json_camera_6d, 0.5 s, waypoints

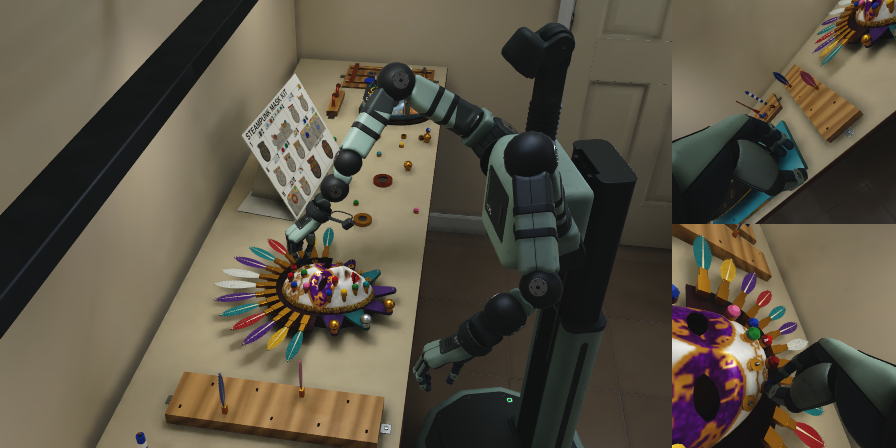R -87 86 1820, -1 82 58, -91 23 -34, 0, tips 13 29 104, 14 47 105, 6 37 58, -8 35 51. L 187 281 1321, 2 81 59, 100 3 -7, 27, tips 13 -20 104, 18 -58 105, 3 -59 105, -10 -59 102. Base. Camera 1249, -1 -81 -59
{"right": {"position": [-0.087, 0.086, 1.820], "rotation": [0.413, 0.528, -0.742, -0.910, 0.235, -0.341], "gripper": 0.000, "thumb": [0.013, 0.029, 0.104], "index": [0.014, 0.047, 0.105], "middle": [0.006, 0.037, 0.058], "ring": [-0.008, 0.035, 0.051]}, "left": {"position": [0.187, 0.281, 1.321], "rotation": [0.080, -0.586, 0.806, 0.997, 0.035, -0.074], "gripper": 0.027, "thumb": [0.013, -0.020, 0.104], "index": [0.018, -0.058, 0.105], "middle": [0.003, -0.059, 0.105], "ring": [-0.010, -0.059, 0.102]}, "base": [0.000, 0.000, 0.000]}

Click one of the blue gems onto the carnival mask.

{"right": {"position": [-0.081, 0.064, 1.814], "rotation": [0.412, 0.534, -0.739, -0.911, 0.250, -0.327], "gripper": 0.000, "thumb": [0.013, 0.029, 0.104], "index": [0.014, 0.048, 0.105], "middle": [0.005, 0.037, 0.058], "ring": [-0.008, 0.035, 0.051]}, "left": {"position": [0.186, 0.280, 1.321], "rotation": [0.080, -0.586, 0.806, 0.997, 0.035, -0.074], "gripper": 0.026, "thumb": [0.013, -0.019, 0.104], "index": [0.018, -0.059, 0.105], "middle": [0.003, -0.059, 0.105], "ring": [-0.010, -0.059, 0.103]}, "base": [0.000, 0.000, 0.000]}
